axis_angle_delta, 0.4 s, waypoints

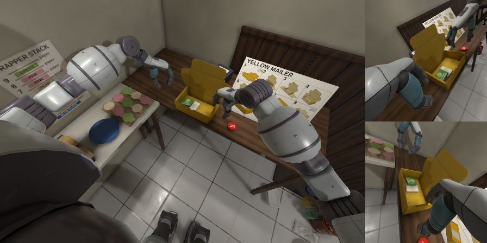R 617 -4 923, 1 1 -100, 78 62 1, 75, tips 21 10 154, 30 106 155, 6 106 154. L 660 331 954, -12 -13 -98, -74 67 0, 38, tips 22 -29 153, 30 -87 154, 6 -87 154. Base. Camera 113 24 1521, 51 18 -84, 34 -94 0

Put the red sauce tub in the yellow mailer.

right position: -0.5 -5.3 -0.2; rotation: -0.01 -0.03 -1.00 27.6; gripper: 7.6; thumb: 0.0 0.0 0.0; middle: 0.0 0.1 0.0
left position: 0.0 0.0 0.0; rotation: 0.91 0.41 -0.09 0.1; gripper: 3.8; thumb: 0.0 0.0 0.0; index: 0.0 0.0 0.0; middle: 0.0 0.1 0.0
base: 0.0 0.0 0.0
